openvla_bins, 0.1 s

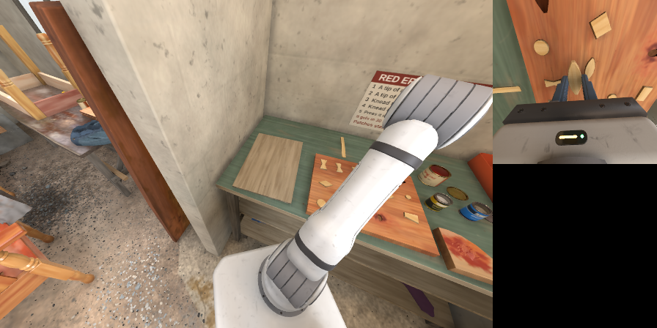R 534 43 714, -1 68 73, -26 70 -66, 26. Base. Camera 627, 0 -68 -73

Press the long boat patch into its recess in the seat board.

150 128 128 128 127 126 37 128 128 128
